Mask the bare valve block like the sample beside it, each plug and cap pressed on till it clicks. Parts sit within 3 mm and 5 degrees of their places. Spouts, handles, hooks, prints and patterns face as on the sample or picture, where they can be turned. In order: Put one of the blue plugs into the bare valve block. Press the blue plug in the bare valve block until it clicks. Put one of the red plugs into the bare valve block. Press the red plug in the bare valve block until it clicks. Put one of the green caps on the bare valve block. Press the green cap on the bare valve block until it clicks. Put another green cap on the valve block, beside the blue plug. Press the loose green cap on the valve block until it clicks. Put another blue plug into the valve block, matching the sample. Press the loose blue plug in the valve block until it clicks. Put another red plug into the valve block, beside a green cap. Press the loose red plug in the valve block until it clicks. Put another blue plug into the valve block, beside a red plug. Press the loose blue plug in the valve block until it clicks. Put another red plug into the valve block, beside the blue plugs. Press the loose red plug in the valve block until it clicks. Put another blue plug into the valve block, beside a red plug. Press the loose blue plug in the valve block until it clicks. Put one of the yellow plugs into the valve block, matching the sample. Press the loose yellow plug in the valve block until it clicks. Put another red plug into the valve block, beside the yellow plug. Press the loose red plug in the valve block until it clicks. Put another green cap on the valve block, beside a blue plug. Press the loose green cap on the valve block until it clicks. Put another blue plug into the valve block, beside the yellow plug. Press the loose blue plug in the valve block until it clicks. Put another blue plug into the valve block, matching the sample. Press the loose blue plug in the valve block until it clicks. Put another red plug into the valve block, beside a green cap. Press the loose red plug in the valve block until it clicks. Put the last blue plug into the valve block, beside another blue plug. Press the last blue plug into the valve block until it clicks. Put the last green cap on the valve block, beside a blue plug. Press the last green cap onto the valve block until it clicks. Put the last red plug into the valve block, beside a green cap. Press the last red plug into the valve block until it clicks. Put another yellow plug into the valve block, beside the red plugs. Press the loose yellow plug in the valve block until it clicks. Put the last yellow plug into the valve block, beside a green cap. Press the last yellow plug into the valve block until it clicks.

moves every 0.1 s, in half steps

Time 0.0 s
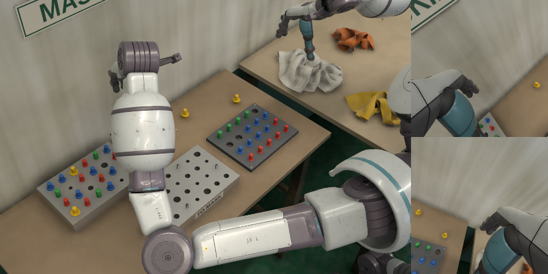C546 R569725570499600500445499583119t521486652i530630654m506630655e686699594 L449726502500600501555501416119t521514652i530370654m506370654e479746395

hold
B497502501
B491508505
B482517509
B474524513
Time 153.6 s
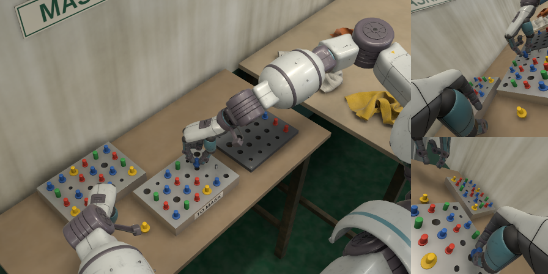C546 R493780497493600501402493518000t521543653i524572655m509555583e620713553 L438770437497597524514524404010t521464653i523420655m509446593e503718305

R502512499
R502516499
R500514500
R500514500
R500514500
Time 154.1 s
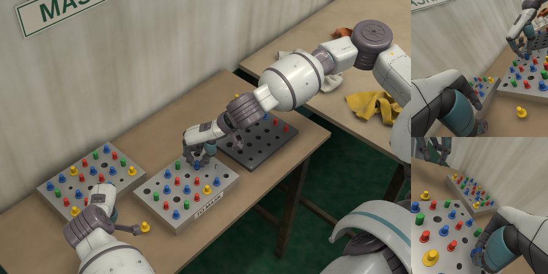C546 R493784497493600501402493518000t521543653i524572655m509555583e620715554 L438770437497597524514524404010t521464653i523420655m509446593e503718305

R500510500e500498500
hold
hold
hold
hold
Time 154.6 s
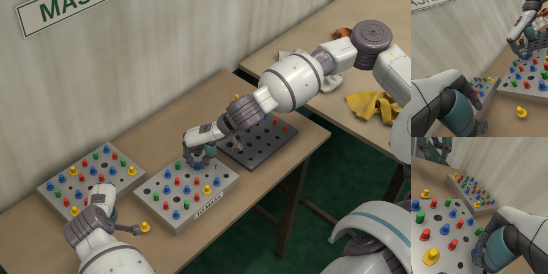C546 R493785497493600501402493518000t521543653i524572655m509555583e620715553 L438770437497597524514524404010t521464653i523420655m509446593e503718305

hold
Rt501503499i501497499
Rt499500500i500499500
Rt500499500i500501500
Rt500499500
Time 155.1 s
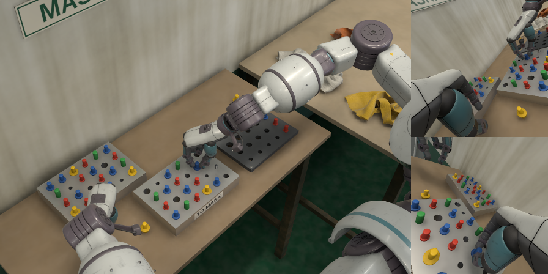C546 R493785497493600501402493518001t521542653i524573655m509555583e620715553 L438770437497597524514524404010t521464653i523420655m509446593e503718305

Rt500499500i500501500
Rt500499500i499502500
Rt500495500i499506500m500500501
Rt500494500m500500503
Rt500496500m500501504
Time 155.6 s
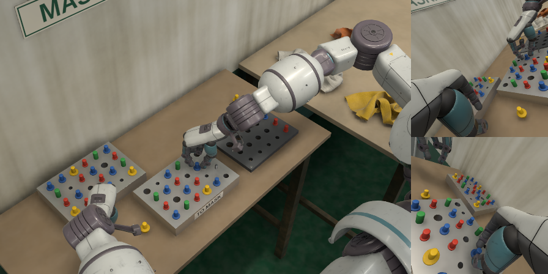C546 R493785497493600501402493518008t521538653i523578655m509555584e620715553 L438770437497597524514524404010t521464653i523420655m509446593e503718305

Rm500502505
Rm500501504
hold
R498488501501500502500m500500502
R496466501502500506500m500500502
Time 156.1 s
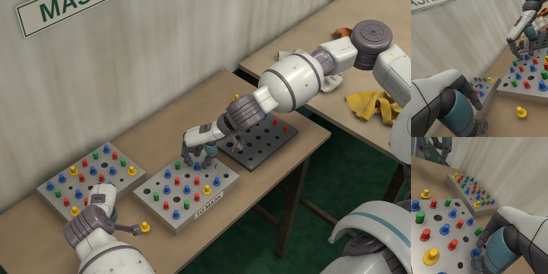C546 R493784497493600501402493518011t521536653i523580655m509556590e620715553 L438770437497597524514524404010t521464653i523420655m509446593e503718305

R488458501500500508500
R476474502501500510500m500499501
R472498503502500508500m500499501
R482518503m500499501
R496528501m500499501e496510499
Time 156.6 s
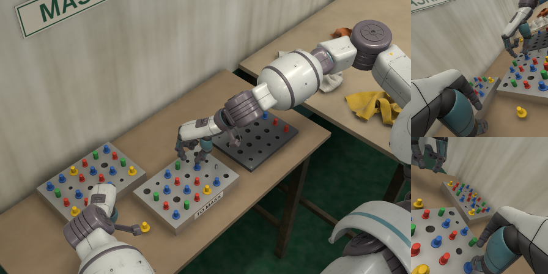C546 R488779498487599502403486518010t521537653i523579655m509555592e619715553 L438770437497597524514524404010t521464653i523420655m509446593e503718305

R504534501
R502540501
Rt500497501
R495524503
R491500504t502493502
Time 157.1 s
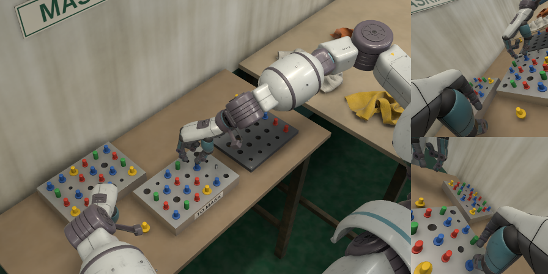C546 R489780497487599502402487518006t520540652i523579655m509554593e619715553 L438770436496597524514524404010t521464653i523420655m509446593e503717305

R491488504t502493502
R494488502t502494501
Rt500499500
Rt499502500
hold
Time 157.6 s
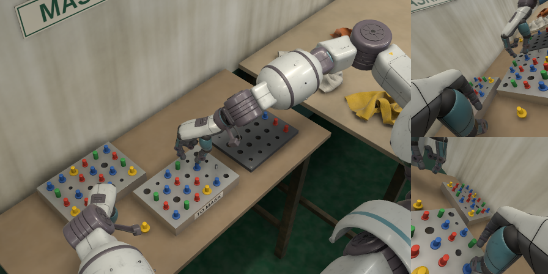C546 R488778498486599503403486518012t522534654i523579655m509554593e619714553 L438770437496597524514524404010t521464653i523420655m509446593e503717305

R508496508e512492505
R522486519e528482511
R545482536e549486522
R568486552499500498500e575488534
R586500566e593500539
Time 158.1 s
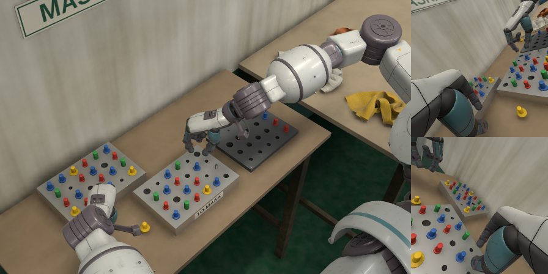C546 R496776504487599503403487518010t521536654i523579655m509554593e629712557 L438770436497597524514524404010t521464653i523420655m509446593e503718305

R587498572499500496500e603500539
R587502572e604502532 Le500500500
R587502570499500496500e605502528
R587502570499500496500e608500523
R587500570e606500517
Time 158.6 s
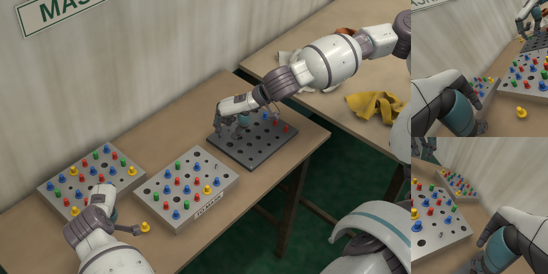C546 R519776523488599502402488518010t521536654i523579655m509554593e656712565 L438770437497597524514524404010t521464653i523420655m509446593e503718305

R587500570499500496500e603504512
R587498570499500496500e603506508
R587502570499500496500e604506503
R587500570499500496500e601506498
R586504568499500496500e598512495
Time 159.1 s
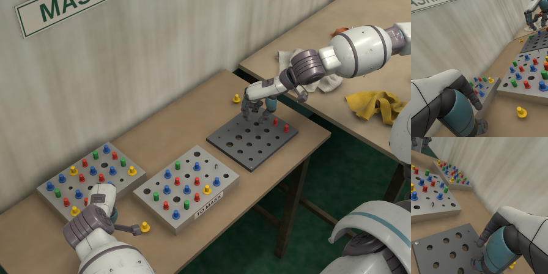C546 R541776541490600502402490518010t521536654i523579655m509554593e683714567 L438770437497597524514524404010t521464653i523420655m509446593e503718305

R584514567499500496500e593516492
R574528559499500496500e580520491
R558544549499500496500e561526494
R539556531e538526496
R519556516
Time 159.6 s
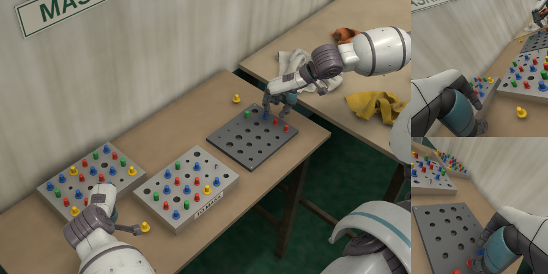C546 R559784554492600501402492518010t521536654i523579655m509554593e702720565 L438770437496597524514524404010t521464653i523420655m509446593e503718305

R505550505
R500538500
R500522500
hold
R500502500
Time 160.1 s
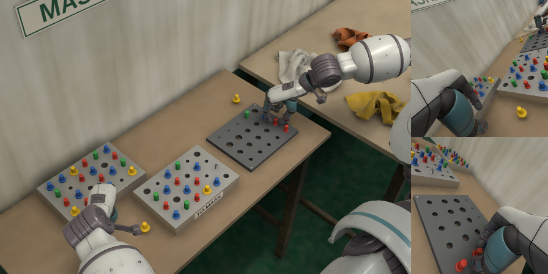C546 R560792555493600501402493518010t521536654i523579655m509554593e702724566 L438770437497597524514524404010t521464653i523420655m509446593e503718305

hold
hold
Rt500505500i500495500
Rt500507500i501494500
Ri501493500
Rt500507500i501493500
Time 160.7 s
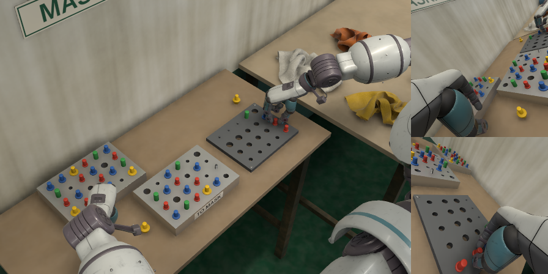C546 R560792555493600501402493518002t521542654i524574655m509554593e702724566 L438770437497597524514524404010t521464653i523420655m509446593e503718305

Rt500506500i501494500
Rt500504499i500497499
Rt501506497i501495497m500500497
Rm500499496
hold
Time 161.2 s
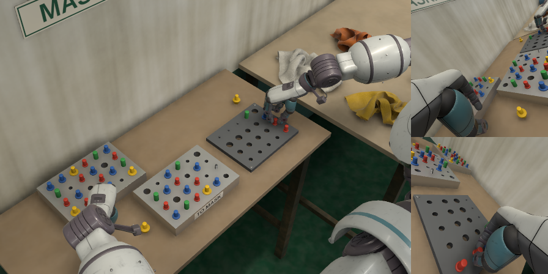C546 R560792555493600501402493518000t522544653i524572655m509554590e702724566 L438770437497597524514524404010t521464653i523420655m509446593e503718305

Rt500504499m500500496
R500496500
R500492500m500500496
R500486500
R500478500i500495499m500501497
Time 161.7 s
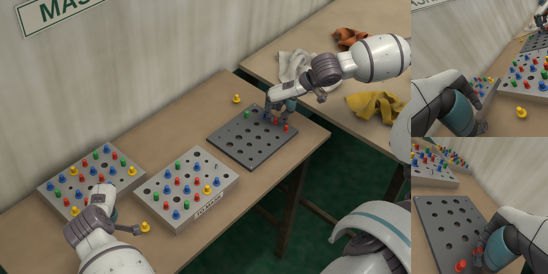C546 R560791555493600501402493518000t521543653i524572655m509554585e702723566 L438770437497597524514524404010t521464653i523420655m509446593e503718305

R500466500e501480498
R500456500
R490446494
R475436484
R450438468e450464505
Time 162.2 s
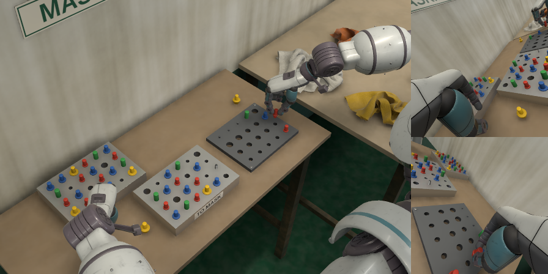C546 R558779554493600501402492518000t521543653i524572655m509555583e700718565 L438770437496597524514524404010t521464653i523420655m509446593e503718305

R428454453e419460507
R414474442e403468507
R409488437e394480505
R409500437e391488502
R407500438e394484497
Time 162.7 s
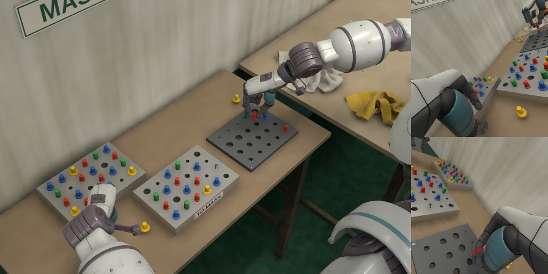C546 R537772539493600501402493518000t521543653i524572655m509555583e676711567 L438770437497597524514524404010t521464653i523420655m509446593e503718305

R409500437e392486491
R409500437e393490487
R409500437e394492483
R409500437e395496478
R409500437e398494473
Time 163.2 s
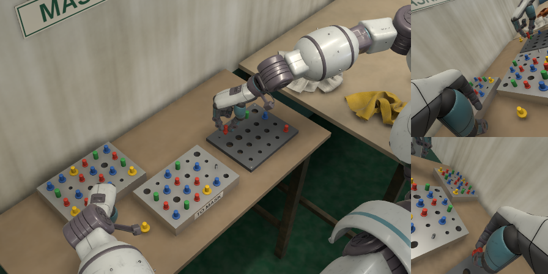C546 R513772523494600501402493518000t521543653i524572655m509555583e648708563 L438770437496597524514524404010t521464653i523420655m509446593e503718305

R409502437
R409498439
R414506440e400504460
R424514448e416504462
R439526458e434512470
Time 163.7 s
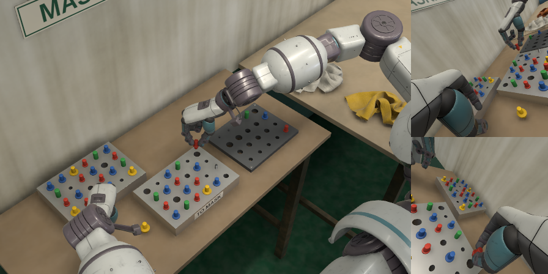C546 R490773508494600501402494518000t521543653i524572655m509555583e623708553 L438770437496597524514524404010t521464653i523420655m509446593e503718305

R462536475
R483534490
R498524501
hold
hold
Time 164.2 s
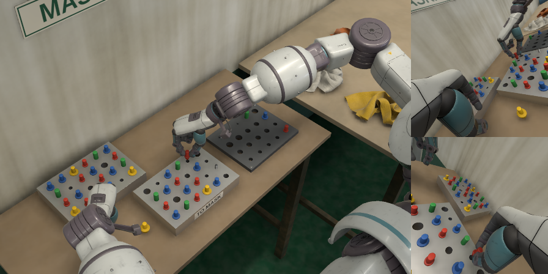C546 R485780505493600501402493518000t521543653i524572655m509555583e617712552 L438770437497597524514524404010t521464653i523420655m509446593e503719305

hold
hold
R500508500
R502514499
R502518499
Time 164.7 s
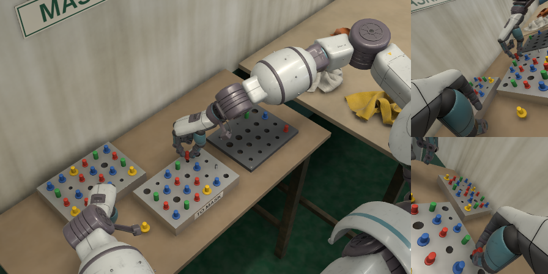C546 R485782504493600501402493518000t521543653i524572655m509555583e617713552 L438770437497597524514524404010t521464653i523420655m509446593e503719305

R500516500
R500516500
R500514500
R500510500
hold
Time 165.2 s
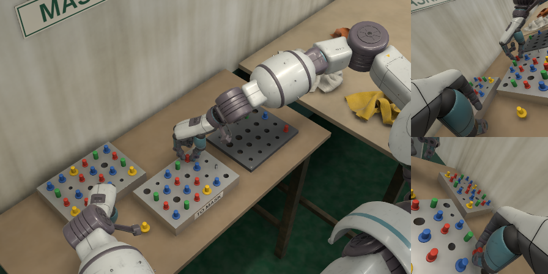C546 R486785505493600501402493518000t521543653i524572655m509555583e617716552 L438770437497597524514524404010t521464653i523420655m509446593e503719305

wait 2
Rt500503499i500498499
Rt500499500i500499500
Ri500501500
Rt500499500
Rt500499500i500501500
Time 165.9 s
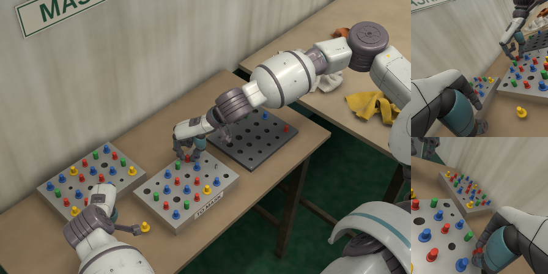C546 R485785505493600501402493518002t521542653i524573655m509555583e617716552 L438770437497597524514524404010t521464653i523420655m509446593e503719305

Rt500499500i500502500
Rt500495500i499505500
Ri499506500m500500503
hold
hold
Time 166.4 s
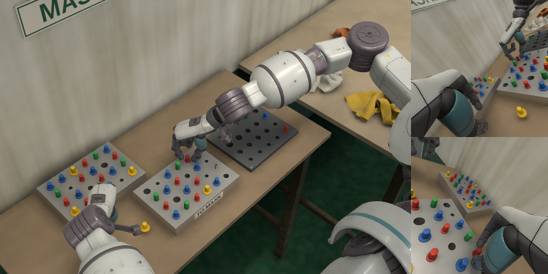C546 R485785505493600501402493518010t521537653i523579655m509555585e617716552 L438770437497597524514524404010t521464653i523420655m509446593e503719305

Rm500500503
hold
R500486500501500502500m500500503e501484498
R498462501502500506500m500500503
R488454501502500508500
R474474503503500510500m500500503
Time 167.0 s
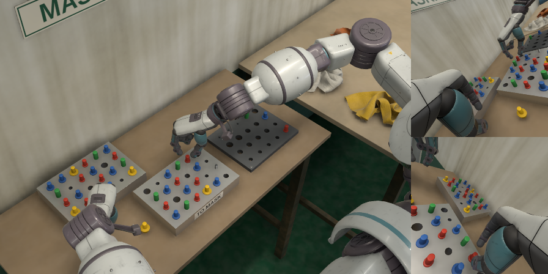C546 R485779505490599502402490518010t521536653i523580655m509555590e618712552 L438770437497597524514524404010t521464653i523420655m509446593e503718305

R470498504
R480518503501500504500m500500502
R494526502
R504534501
R504540501e501518504
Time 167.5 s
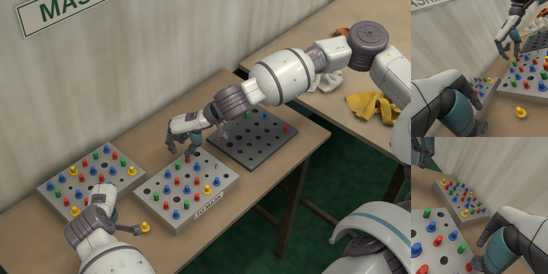C546 R481780505486599502403486518008t521538653i523580655m509555593e616715551 L438770436496597524514524404010t521464653i523420655m509446593e503718305

Re499516502
R495524503t500495502
R491500504t501494502e499494498
R489488505t501493502
R494488502t501494501
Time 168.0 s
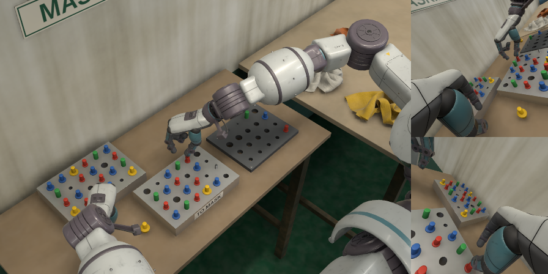C546 R480779505487599502402487518011t522536654i523580655m509555593e616713551 L437770437496597524514524404010t521464653i523420655m509446593e503717305

R502496499t500499500
Rt500501500
hold
hold
R514490513
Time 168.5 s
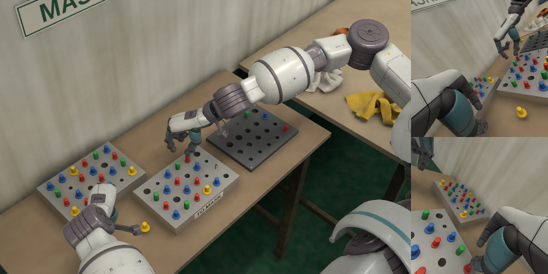C546 R480778505486599503403486518012t522535654i523580655m509555593e616713551 L438770437497597524514524404010t521464653i523420655m509446593e503717305

R532482527
R558484547499500498500e563490533
R578494562e583494538
R587500572497500497500e598492540
R585498573e598494536
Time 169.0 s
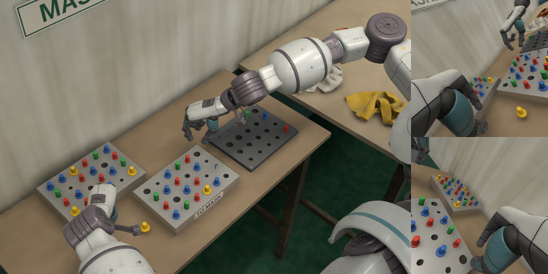C546 R495775518487599502402487518011t522535654i523580655m509555593e633711559 L438770437497597524514524404010t521464653i523420655m509446593e503718305

R587500570499500496500e597500532
R587504570e594504527
R585496573499500496500e597498522
R587500572e600502519
R587500570499500496500e599506515
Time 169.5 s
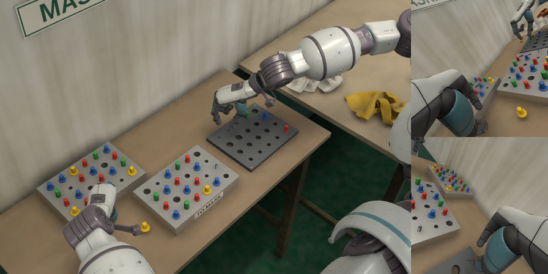C546 R518775536489599502402489518011t522535654i523580655m509555593e658711566 L438770437497597524514524404010t521464653i523420655m509446593e503718305

R587502570499500496500e596506510
R585500571499500496500e595506506
R585500571499500496500e594508502
R584510569499500496500e589512499
R581522565499500496500e580520497
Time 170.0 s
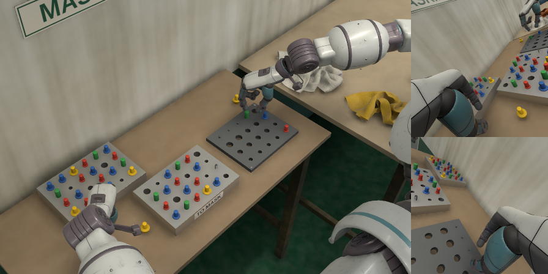C546 R540776554491600501402491518011t522535654i523580655m509555593e683714567 L438770437497597524514524404010t521464653i523420655m509446593e503718305

R566536555499500496500e565524497
R550550541e545526498
R527558522
R509552510
R501544502
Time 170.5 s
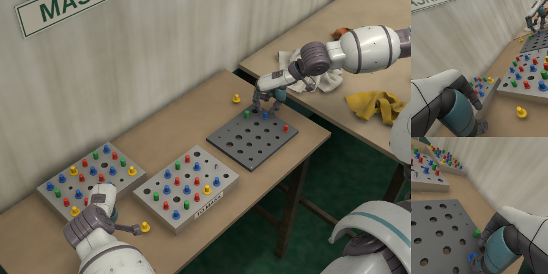C546 R551788563493600501402493518011t522535654i523580655m509555593e694721567 L438770437496597524514524404010t521464653i523420655m509446593e503718305

R500530500
R499516498
hold
R500500500t499501499
hold
Rt499504500i500497500
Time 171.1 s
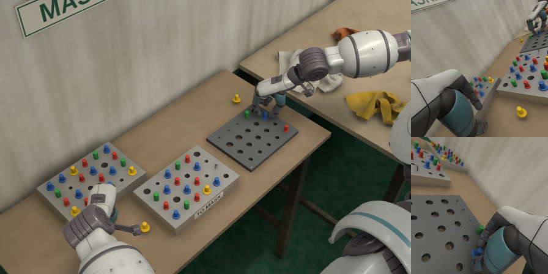C546 R551792563493600501402493518010t521536653i523580655m509555593e694723567 L438770437497597524514524404010t521464653i523420655m509446593e503718305

Rt500505500i501494500
hold
Rt501505500i501494500
Rt500505500i501494500
Ri501494500
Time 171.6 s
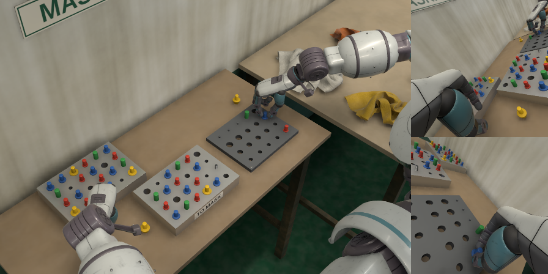C546 R551792563493600501402493518001t521542654i524572656m509555593e694723567 L438770437497597524514524404010t521464653i523420655m509446593e503718305

Rt500502499i500497499
Rt500505498i500495498m500500497
Rm500499496
Rt501507498i501494498
Rm500500496
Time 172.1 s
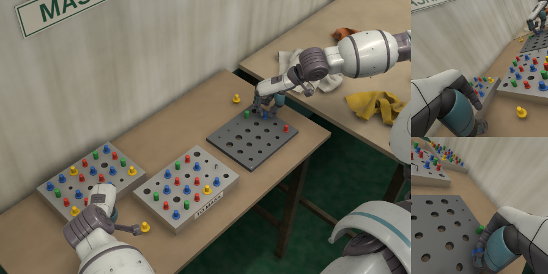C546 R551792563493600501402493518000t521543653i524572655m509554589e694723567 L438770437497597524514524404010t521464653i523420655m509446593e503718305

R500496500m500500496
R500490500
R500480500m500500497
R500472500e499484498
R500462500e503476497
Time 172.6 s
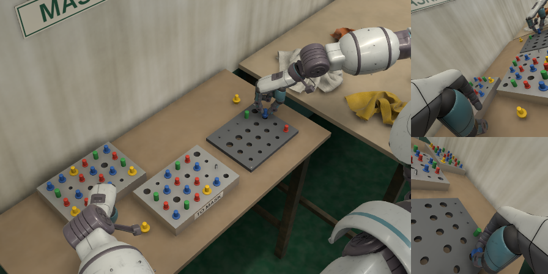C546 R551788563493600501402493518000t521543653i524572655m509554584e694721567 L438770437497597524514524404010t521464653i523420655m509446593e503718305

R499454496
R491440480
R479436460
R466448433e458462499
R456468410
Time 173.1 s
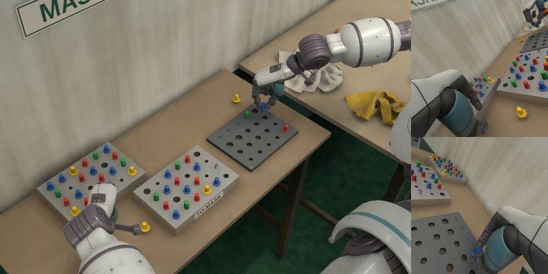C546 R546774553493600501402493518000t522543653i524572655m509554584e690714566 L438770437496597524514524404010t521464653i523420655m509446593e503718305

R451488401
R451496399e423482500
R451500399e423478498
R451500399500500500500e418478495
R451500399
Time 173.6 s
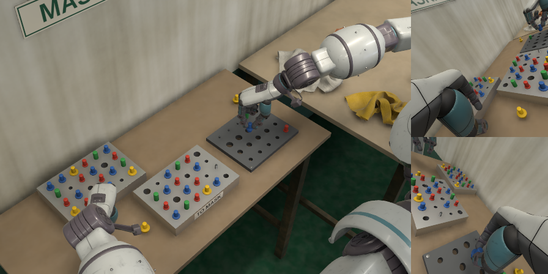C546 R533773527493600501402493518000t522543653i524572655m509554584e671708566 L438770437496597524514524404010t521464653i523420655m509446593e503718305

R451500399
R451500399e407490485
R451500399e406482479
R451500401e404482474
R454504405
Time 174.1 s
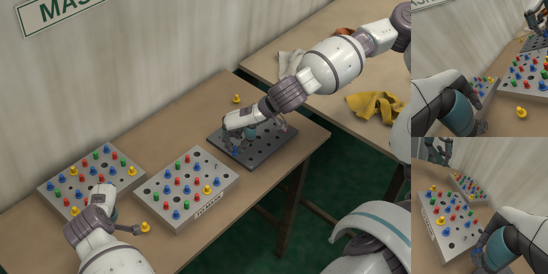C546 R521773501493600501402493518000t522543653i524572655m509554584e647704562 L438770437497597524514524404010t521464653i523420655m509446593e503718305

R461514421
R472526441501500502500
R486532469
R495530489e485512498
R500518500e498504501
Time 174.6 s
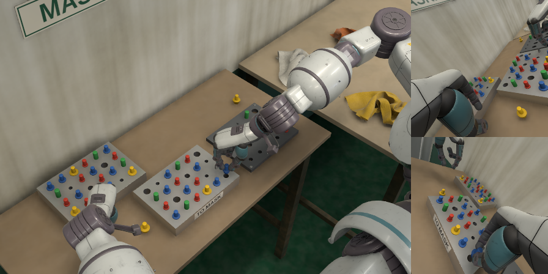C546 R515780490493600501402493518000t522543653i524572655m509554584e634707558 L438770437497597524514524404010t521464653i523420655m509446593e503718305

Re500502500
hold
R500500500
R500502500
R499508498
R499514498
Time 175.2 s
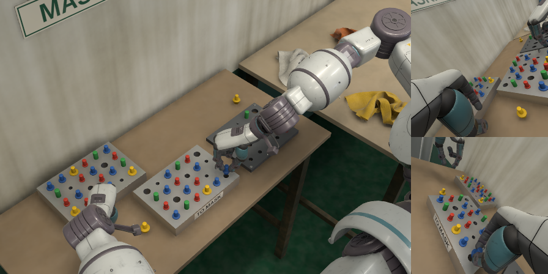C546 R515781490493600501402493518000t522543653i524572655m509554584e633708558 L438770437497597524514524404010t521464653i523420655m509446593e503718305

R499518498
R500516500
R500516500
R500514500
R500510500
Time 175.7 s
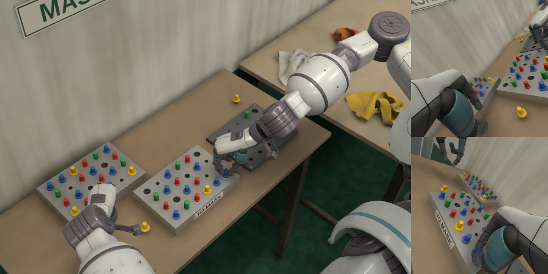C546 R515785490493600501402493518000t522543653i524572655m509554584e633711558 L438770437497597524514524404010t521464653i523420655m509446593e503718305

hold
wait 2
Rt500503499i500497499
Rt500499500i500499500
Ri500501500
hold
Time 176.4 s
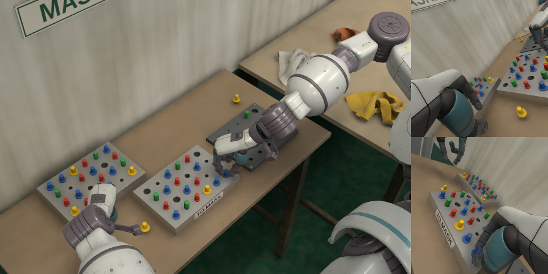C546 R515785490493600501402493518002t521541653i524572655m509554584e633711559 L438770437497597524514524404010t521464653i523420655m509446593e503718305

Rt500499500i500501500
Ri500502500
Rt500495500i499506500m500500501
Rt500494500i499507500m500500503
Rt500496500m500501504
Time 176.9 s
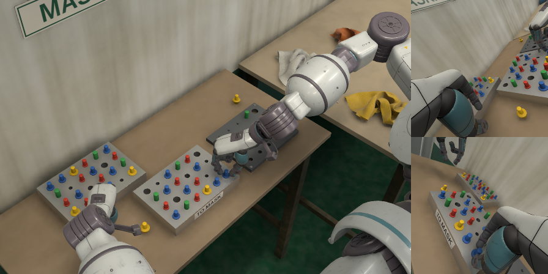C546 R515785490493600501402493518008t521538653i523578655m509554585e633711559 L438770437497597524514524404010t521464653i523420655m509446593e503718305

Rm500502504
Rm500500503
Rm500500503
R498486501
R496464501501500504500m500500502e508476498
